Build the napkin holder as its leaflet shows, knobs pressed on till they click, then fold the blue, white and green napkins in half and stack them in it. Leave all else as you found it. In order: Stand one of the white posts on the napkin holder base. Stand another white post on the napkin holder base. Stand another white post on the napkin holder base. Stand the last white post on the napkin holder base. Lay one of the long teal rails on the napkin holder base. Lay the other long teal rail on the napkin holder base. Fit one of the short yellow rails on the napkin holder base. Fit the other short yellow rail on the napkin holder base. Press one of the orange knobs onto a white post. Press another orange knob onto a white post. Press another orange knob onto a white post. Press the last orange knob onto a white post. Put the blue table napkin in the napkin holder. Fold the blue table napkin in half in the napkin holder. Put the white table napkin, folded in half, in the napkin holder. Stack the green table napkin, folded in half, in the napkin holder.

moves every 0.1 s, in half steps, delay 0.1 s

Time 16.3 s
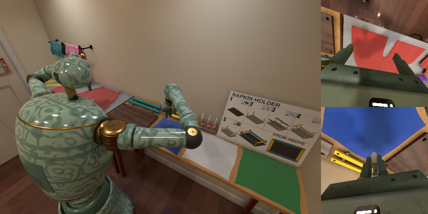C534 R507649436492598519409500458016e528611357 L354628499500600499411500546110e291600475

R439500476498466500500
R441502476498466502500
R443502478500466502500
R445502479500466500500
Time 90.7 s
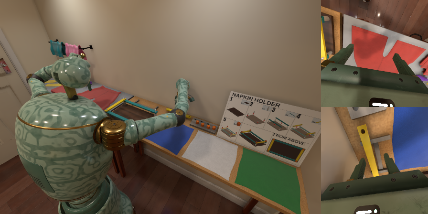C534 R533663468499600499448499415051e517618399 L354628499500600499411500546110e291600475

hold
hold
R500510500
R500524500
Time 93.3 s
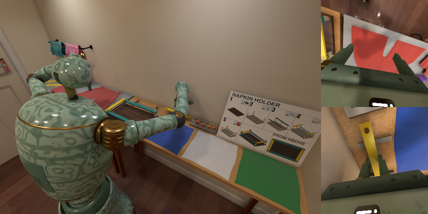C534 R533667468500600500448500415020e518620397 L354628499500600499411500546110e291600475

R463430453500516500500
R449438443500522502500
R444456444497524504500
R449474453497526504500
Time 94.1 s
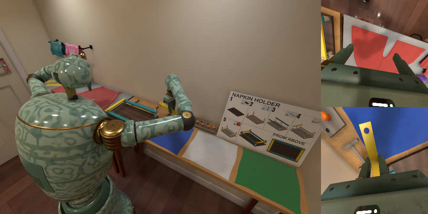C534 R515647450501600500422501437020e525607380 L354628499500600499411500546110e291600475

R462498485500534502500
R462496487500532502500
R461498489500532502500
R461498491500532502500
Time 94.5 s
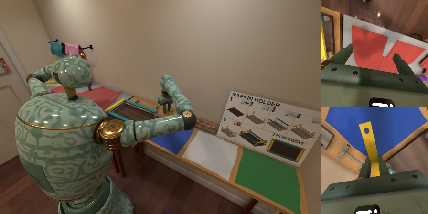C534 R507647447500600500410501456020e526605378 L354628499500600499411500546110e291600475

R461498493500532500500
R460496495500534500500
R461498493500534502500
R461498493500532502500
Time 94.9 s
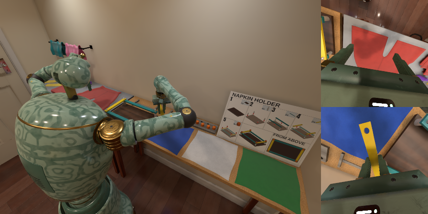C534 R498647445501600500401501483020e525602379 L354628499500600499411500546110e291600475

R463498494500532500500
R463498494500532500500
R461500491500532502500
R461500489500532502500
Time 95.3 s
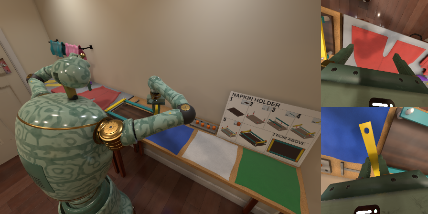C534 R489647444501600500400501509020e524598381 L354628499500600499411500546110e291600475

R461500489500532500500
R461504489500532500500
R464508488500532502500
R464510488500532502500
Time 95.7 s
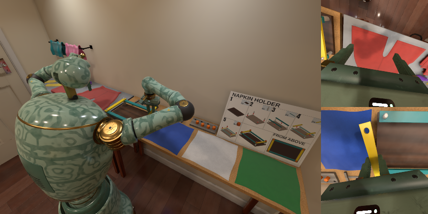C534 R480647442501600500406501534020e523595384 L354628499500600499411500546110e291600475

R469508491500526500500
R479504492500518500500
R488502496
hold
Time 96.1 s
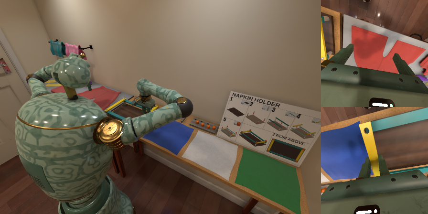C534 R474649440500600500414500552020e522593386 L354628499500600499411500546110e291600475

R498500498500500500500
R500498498
R500498500
R498502500
R496506499
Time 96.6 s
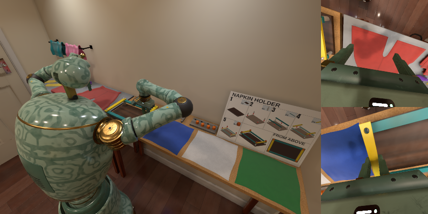C534 R474649440500600500415500552020e522593386 L354628499500600499411500546110e291600475

R496510499
R498510500
R500510498
R500512498
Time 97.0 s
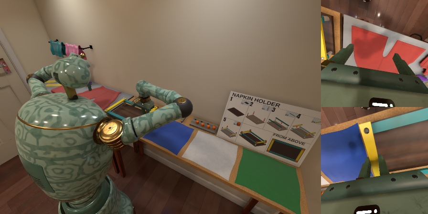C534 R473651440500600500415500552020e522594387 L354628499500600499411500546110e291600475

R500514500
R500514500
R500514498
R500514498
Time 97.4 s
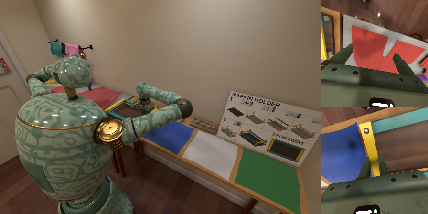C534 R473655440500600500415500552020e522596387 L354628499500600499411500546110e291600475

R500512500
R498508500
hold
hold
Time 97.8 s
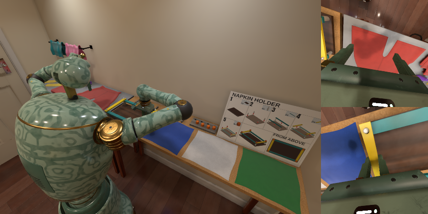C534 R473657440500600500415500552020e522597387 L354628499500600499411500546110e291600475

R500498498500498500517
hold
R500496500
hold
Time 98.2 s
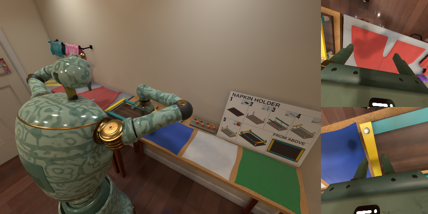C534 R473657440500600500414500552037e522597387 L354628499500600499411500546110e291600475

R500486500
R500472498
R502462498
R507460497e499486494
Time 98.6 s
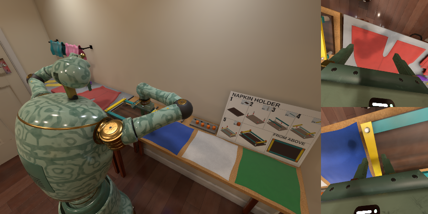C534 R473654440500600500414500552037e522595387 L354628499500600499411500546110e291600475

R505474497
hold
R500498500
hold
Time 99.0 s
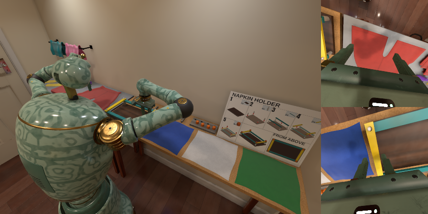C534 R474648440500600500414500552037e522593386 L354628499500600499411500546110e291600475

R502500498
R518498499502494500500
R540496501502488500500
R565494501504480499500
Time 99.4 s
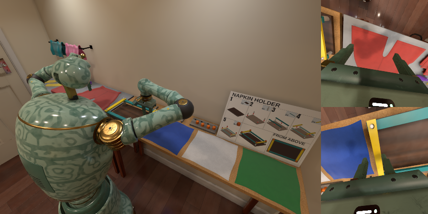C534 R477648440500600501413500549037e522594384 L354628499500600499411500546110e291600475

R583492500505474497497
R589494501505474497500
R589496501507474497500
R589498501507474497500
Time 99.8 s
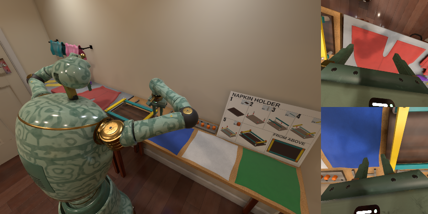C534 R495647440501600504405499532034e526598375 L354628499500600499411500546110e291600475

R591500503507474497500
R591502503507474497500
R591504501506474499500
R591506501506474499500
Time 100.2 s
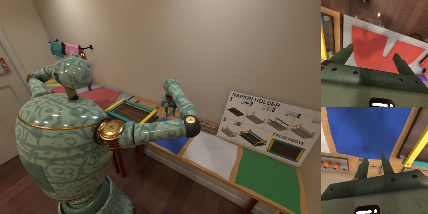C534 R515648441500600509401499512034e527604366 L354628499500600499411500546110e291600475

R589508503507476497500
R588508505507476497500
R586510504506474499500
R586512506506474499500
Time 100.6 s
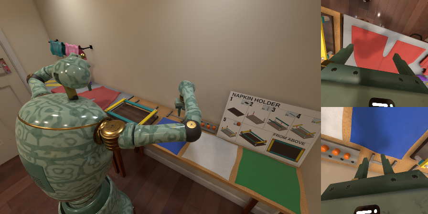C534 R535650441498599513400499492034e528607364 L354628499500600499411500546110e291600475

R584514506509476497500
R580522507507478497500
R576528507502480498500
R560530506502484498500
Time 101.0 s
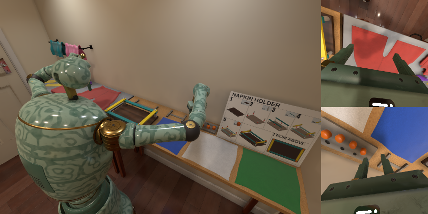C534 R554654442495599516404499474034e528610367 L354628499500600499411500546110e291600475

R540526505502490498500
R520514503500496498500
hold
hold
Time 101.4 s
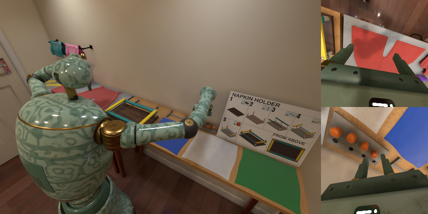C534 R561659443493598516406499467034e527613373 L354628499500600499411500546110e291600475

hold
R500510502500500498497
R501522506500500498497
R499530508
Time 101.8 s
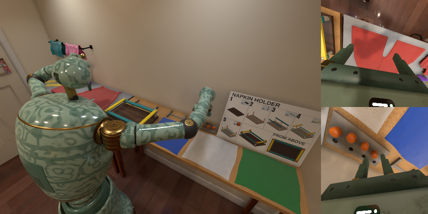C534 R561661444495599516405500467031e527613373 L354628499500600499411500546110e291600475

R497532506
R497530504
R497524504
R500514502
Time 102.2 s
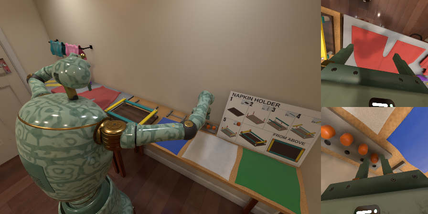C534 R561667445495599516406500467031e526616374 L354628499500600499411500546110e291600475

hold
hold
R498498498500500500468
hold
hold
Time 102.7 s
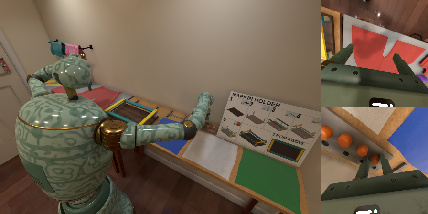C534 R561669445495599516406500467030e526617375 L354628499500600499411500546110e291600475

hold
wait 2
R500478500
R498456500
R487438496500494500500
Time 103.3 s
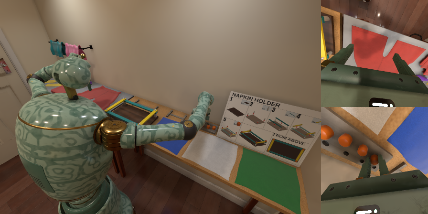C534 R561667445495599516405500467020e526616375 L354628499500600499411500546110e291600475

R469432493500488500500e503470482
R443436488500486500500e505470468
R419446484500484502500
R412462481500482502500
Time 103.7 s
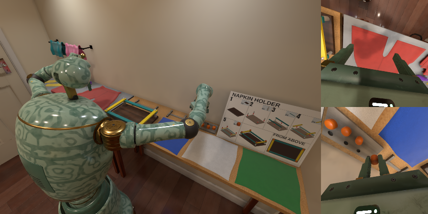C534 R554653444494598516408501461020e527610370 L354628499500600499411500546110e291600475

R414474482498480502500
R414482483498480502500
R412486483500480502500
R410488481500480502500
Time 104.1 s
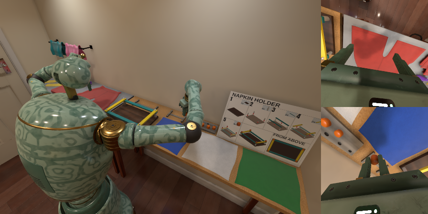C534 R535647440492599515414501449020e528608363 L354628499500600499411500546110e291600475

R408488482498480502500
R408490482498482502500
R408492481500482502500
R406494480500480502500
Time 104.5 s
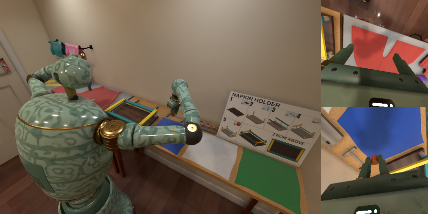C534 R518644437491599514421501438020e528607359 L354628499500600499411500546110e291600475

R404494480498480502500
R404496480498480502500
R404496480500480502500
R406498478500480502500
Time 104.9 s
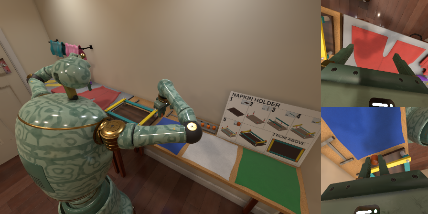C534 R495643433488599512433501426020e528606361 L354628499500600499411500546110e291600475

R406500478500480502500
R408502479500482502500
R413506477498486502500
R428510480498490502500
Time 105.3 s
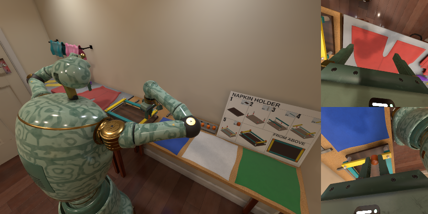C534 R475643428487599510444501417020e527604368 L354628499500600499411500546110e291600475

R448508485500492502500
R473504491
hold
R498500500
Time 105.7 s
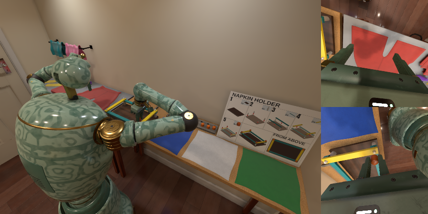C534 R464644425485599509448500414020e526603375 L354628499500600499411500546110e291600475

hold
R498502500
R500510500
R500520500
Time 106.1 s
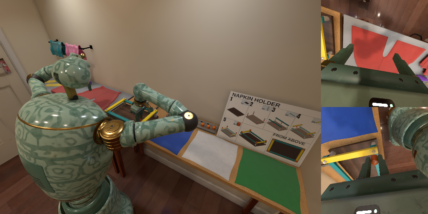C534 R464645425485598509448500414020e526604375 L354628499500600499411500546110e291600475

R498524500
R498520500
R500516500
R500514500
